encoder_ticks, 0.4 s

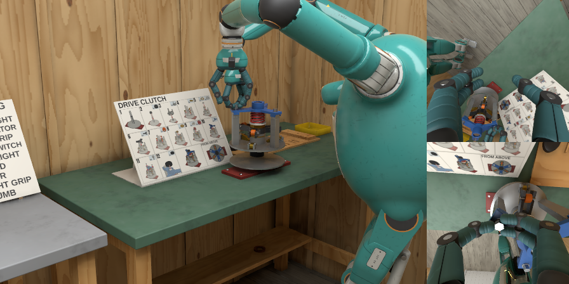R joints 128 33 -122 77 138 -63 155, 507 -41 227, -3 3 -100, -31 -95 -2, 7, tips 0 -13 129, 12 12 130, -12 11 131. L joints 128 78 -105 112 -63 81 71, 408 239 317, 1 0 -100, 95 33 1, 50, tips 0 34 145, 12 -33 147, -12 -33 146. Torso joints 480. Base. Camera -166 1655 604, 39 -88 -26, -91 -41 -1
3501,2424,665,2929,3615,1327,3810,7,0,-13,129,12,12,130,-12,11,131,3505,2935,853,3317,1336,2973,2856,50,0,34,145,12,-33,147,-12,-33,146,480,0,0,2048

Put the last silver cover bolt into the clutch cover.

3502,2423,664,2928,3615,1326,3815,17,0,-17,129,12,16,131,-12,15,131,3504,2934,853,3317,1336,2973,2856,50,0,34,145,12,-33,147,-12,-33,146,480,0,0,2048
